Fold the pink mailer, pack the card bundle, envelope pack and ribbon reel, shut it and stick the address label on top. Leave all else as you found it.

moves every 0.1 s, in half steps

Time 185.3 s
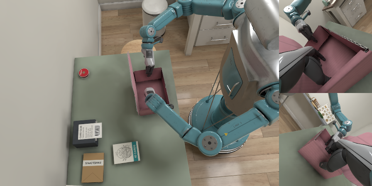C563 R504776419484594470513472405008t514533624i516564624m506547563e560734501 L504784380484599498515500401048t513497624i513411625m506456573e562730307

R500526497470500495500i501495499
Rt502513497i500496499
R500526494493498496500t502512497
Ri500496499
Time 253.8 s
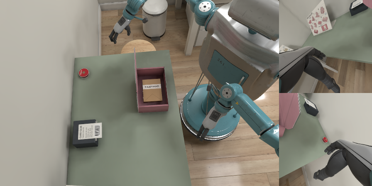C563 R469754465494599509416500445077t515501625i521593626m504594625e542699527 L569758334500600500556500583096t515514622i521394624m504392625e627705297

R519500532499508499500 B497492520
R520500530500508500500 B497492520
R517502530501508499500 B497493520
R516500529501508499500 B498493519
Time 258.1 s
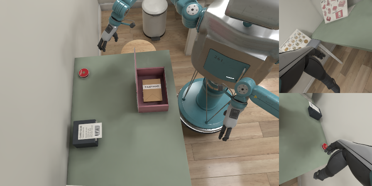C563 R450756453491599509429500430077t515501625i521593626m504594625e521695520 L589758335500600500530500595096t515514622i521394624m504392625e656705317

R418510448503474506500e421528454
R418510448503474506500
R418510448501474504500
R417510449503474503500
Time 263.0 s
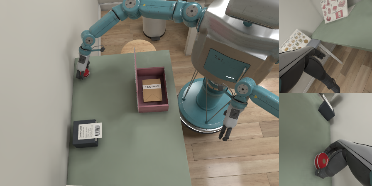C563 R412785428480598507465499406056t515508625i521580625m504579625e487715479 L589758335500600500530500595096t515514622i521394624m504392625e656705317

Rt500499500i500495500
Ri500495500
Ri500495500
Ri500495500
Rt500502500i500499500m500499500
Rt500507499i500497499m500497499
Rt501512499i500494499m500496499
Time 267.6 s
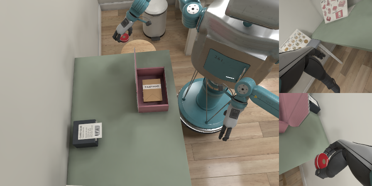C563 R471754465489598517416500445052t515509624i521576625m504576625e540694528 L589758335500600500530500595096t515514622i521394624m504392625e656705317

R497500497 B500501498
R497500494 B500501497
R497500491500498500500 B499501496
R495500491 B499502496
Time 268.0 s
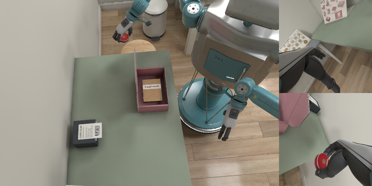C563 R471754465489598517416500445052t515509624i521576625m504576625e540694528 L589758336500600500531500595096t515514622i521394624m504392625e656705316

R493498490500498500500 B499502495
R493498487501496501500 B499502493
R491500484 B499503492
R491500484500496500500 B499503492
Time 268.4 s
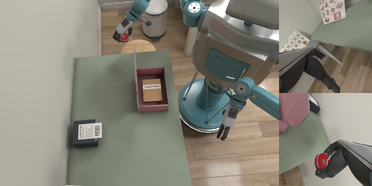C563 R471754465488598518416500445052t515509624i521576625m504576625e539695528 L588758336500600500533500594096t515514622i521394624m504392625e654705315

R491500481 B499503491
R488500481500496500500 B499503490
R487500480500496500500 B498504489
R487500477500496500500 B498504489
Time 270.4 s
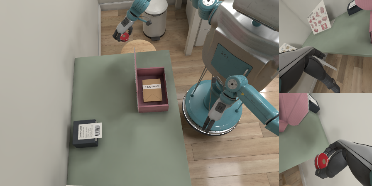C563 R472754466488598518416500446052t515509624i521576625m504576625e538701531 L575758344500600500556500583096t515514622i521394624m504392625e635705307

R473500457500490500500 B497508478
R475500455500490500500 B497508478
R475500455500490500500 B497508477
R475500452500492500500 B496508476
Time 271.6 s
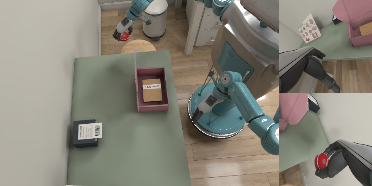C563 R472754467489598518416500446052t515509624i521576625m504576625e544710527 L567758353500600500572500569096t515514622i521394624m504392625e616705304

R473500451499490501500 B496508475
R475500452500490500500e466504463 B497508476
R472500452500490500500e466502463 B497509476
R473498451500490500500 B497509476
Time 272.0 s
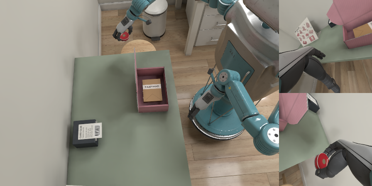C563 R472754467489598518415500447052t515509624i521576625m504576625e547712524 L564758357500600500578500563096t515514622i521394624m504392625e610705304

R475500452500490500500 B497508476
R473500454500490500500 B497508476
R475502455500490500500 B497508477
R476500454499492501500 B497508477
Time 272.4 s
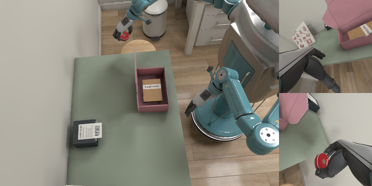C563 R472754468489598518416500446052t515509624i521576625m504576625e551713521 L561758360500600500582500557096t515514622i521394624m504392625e603705304

R475498455499492501500 B497508477
R473500457500490500500 B496508477
R475500455501490501500 B496508478
R476498457501492501500 B497508479
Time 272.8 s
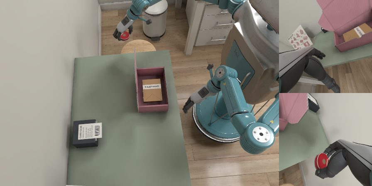C563 R472754468489598518415500447052t515509624i521576625m504576625e554714517 L560758364500600500586500551096t515514622i521394624m504392625e598705305

R476498460500492500500 B498508479
R476500460500492500500 B498507479
R479500460500492500500 B497507479
R479500463500492500500 B497507480
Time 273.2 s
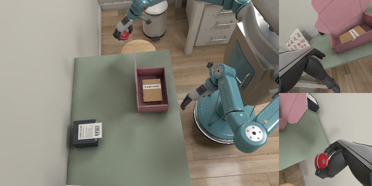C563 R472754468489598518415500447052t515509624i521576625m504576625e557715512 L558758367500600500589500546096t515514622i521394624m504392625e592705306

R479500463499492501500 B497507481
R479500463499492501500 B497506482
R480500467501492501500 B498506482
R480498467501492501500 B498506483
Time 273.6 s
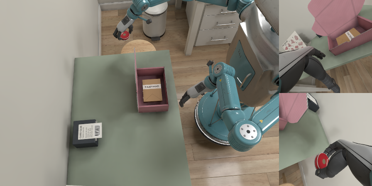C563 R472754469489598518415500447052t515509624i521576625m504576625e560715508 L557758371500600500592500540096t515514622i521394624m504392625e587705308

R480500467500494500500 B498506483
R483500467500494500500 B498506484
R484500471500494500500 B498506485
R484500471500494500500 B498505486
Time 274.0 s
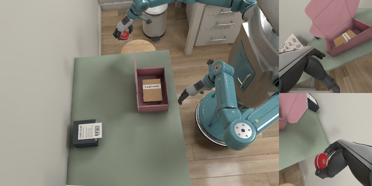C563 R472754469489598518415500447052t515509624i521576625m504576625e562714503 L556758373500600500594500535096t515514622i521394624m504392625e583705309

R485500473500494500500 B498504486
R485500475500494500500 B498504487
R485500478 B498505488
R487500477500496500500 B498504488
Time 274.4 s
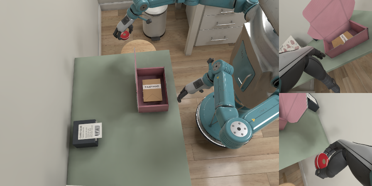C563 R472754469489598518415500448052t515509624i521576625m504576625e564714498 L556758376500600500595500532096t515514622i521394624m504392625e580705310

R488500478500496500500 B498504489
R489500483500496500500 B499503491
R489500483501496501500 B499503492
R491500484 B499503492
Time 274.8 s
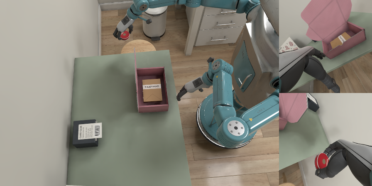C563 R472754469489598518415500447052t515509624i521576625m504576625e565713494 L555758377500600500596500529096t515514622i521394624m504392625e578705311

R493500487500498500500 B499503492
R493498490500496500500 B499502494
R493500490 B499501495
R495500491 B499501496
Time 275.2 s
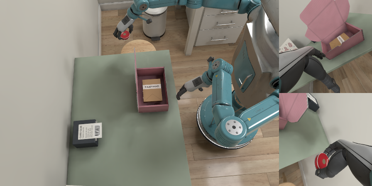C563 R472754469489598518415500447052t515509624i521576625m504576625e566713492 L555758378500600500596500527096t515514622i521394624m504392625e576705312

R496500493 B500501497
B500501498
R497500497500498500500 B500501498
hold
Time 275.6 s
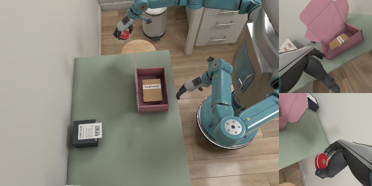C563 R472754469489598518415500447052t515509624i521576625m504576625e566712490 L555758379500600500596500526096t515514622i521394624m504392625e576705312

hold
hold
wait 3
R527500491500502500500 L496500487
R556500483500504500500 L492500474
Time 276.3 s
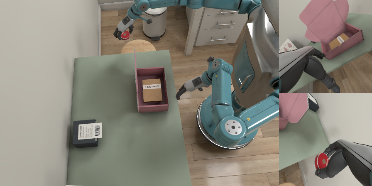C563 R474754468489598518415500448052t515509624i521576625m504576625e568713493 L555758378500600500596500526096t515514622i521394624m504392625e576705311

R574502480500504500500 L491500467
R586504475499506499500 L490500463
R592506469499506499500 L487500457
R592504461499506499500 L486500456
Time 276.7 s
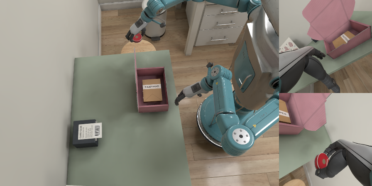C563 R492755464489598518413500451052t515509624i521576625m504576625e575717509 L552758370500600500597500526096t515514622i521394624m504392625e582706303

R582504448e518502525 L487500457
R566504430499504499500e499500499 L487500457
R549506415e484502477 L489500461
R533508406 L492500477
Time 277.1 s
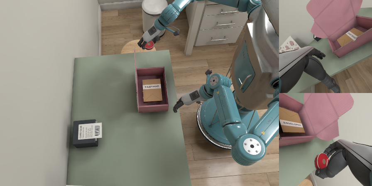C563 R507756449490598518411499454052t515509624i521576625m504576625e576718510 L550758361500600500597500526096t515514622i521394624m504392625e589706295

R522506403
R512506401
R505506400
R499506400
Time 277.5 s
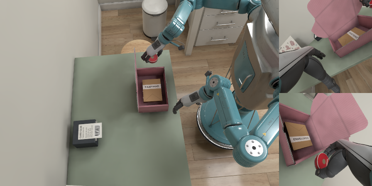C563 R510757428491598518411500454052t515509624i521576625m504576625e569719496 L550758360500600500596500526096t515514622i521394624m504392625e589706294

R496506399
R495506401e479494410
R495510404e485492410
R495522406
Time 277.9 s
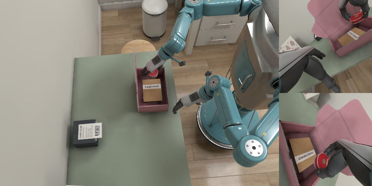C563 R510759407491598518411500454052t515509624i521576625m504576625e565719476 L550758360500600500596500526096t515514622i521394624m504392625e589706294

R496542419
R499570452
R499582482
R500560497
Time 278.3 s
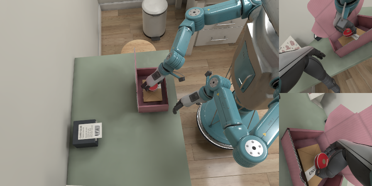C563 R509770395491598519411500454052t515509624i521576625m504576625e566725464 L550758360500600500596500526096t515514622i521394624m504392625e589706294

R500532500
R500516500
hold
R499502501
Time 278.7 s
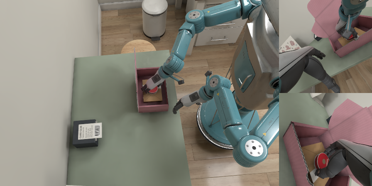C563 R509777395490598518411500454052t515509624i521576625m504576625e566728464 L550758360500600500596500526096t515514622i521394624m504392625e589706294

R499502501
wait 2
Rt501509500i499494499m501497500 L500500500
Rt500502500i500499500m500499500
Rt500499500i500501500m500501500
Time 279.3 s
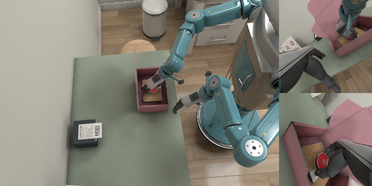C563 R509777395490598518411500454052t515508624i521576625m505576625e566728464 L550758360500600500596500526096t515514622i521394624m504392625e589706294

Rt500499500i500502500m500502500
Rt500499500i500503500m500503500
Rt500498500i500503500m500503500
Rt500494500i500511500m500509500
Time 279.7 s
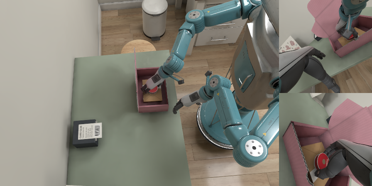C563 R509777395490598518411500454056t515506624i521577625m504578625e566728464 L550758360500600500596500526096t515514622i521394624m504392625e589706294

Rt500495500i500514500m500509500
Rt500498500i500514499
Rt500502500i500509499
Rt500504500
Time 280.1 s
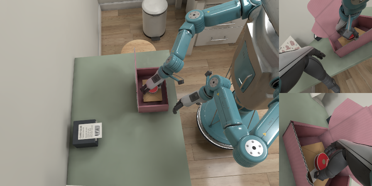C563 R509777395490598518411500454072t515502624i521592625m504587625e566728464 L550758360500600500596500526096t515514622i521394624m504392625e589706294

Ri500497500m500501500
Ri500495501
hold
hold
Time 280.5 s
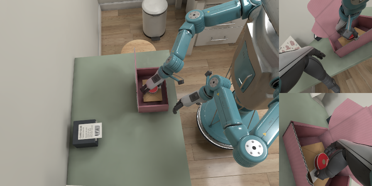C563 R509777395490598518411500454068t515505624i521590625m504588625e566728464 L550758360500600500596500526096t515514622i521394624m504392625e589706294

R500454500i500498500
R501412501500498500500i500498500e488450508
R505410511501486501500i500499500
R509434524503472500500
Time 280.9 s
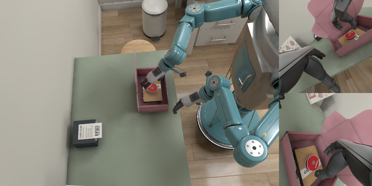C563 R510761397488598518415499447067t515505624i521588625m504588625e565720467 L550758360500600500596500526096t515514622i521394624m504392625e589706294

R509462533501466501500
R507482534501462501500
R509494533500462500500
R510498534500462500500
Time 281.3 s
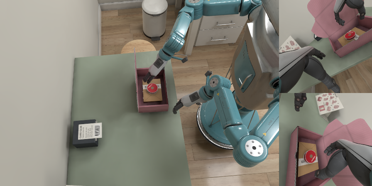C563 R511757404483597514433499426067t515505624i521588625m504588625e565719479 L550758360500600500596500526096t515514622i521394624m504392625e589706294

R509500536501462501500
R507500534501462501500
R509500533501462501500
R510500534501462501500
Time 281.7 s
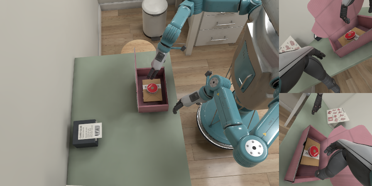C563 R513757411478597509457499410067t515505624i521588625m504588625e567720490 L550758360500600500596500526096t515514622i521394624m504392625e590706294

R510498534503462500500
R507498534503462500500
R507500534501462501500
R507500534501462501500
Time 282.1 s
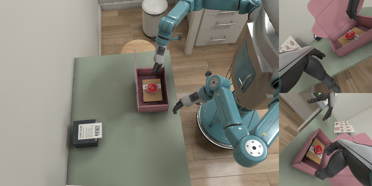C563 R515757418475597504484500401067t515505624i521588625m504588625e570721497 L550758360500600500596500526096t515514622i521394624m504392625e590706294

R509498536501462501500
R509498533501464501500
R505500520500478500500
hold
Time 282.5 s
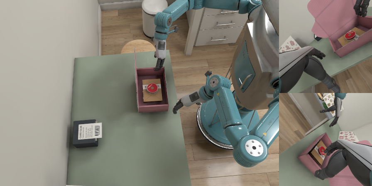C563 R516756424474597498505499400067t515505624i521588625m504588625e571722500 L550758360500600500596500526096t515514622i521394624m504392625e589706294

hold
hold
hold
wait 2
Le500510500
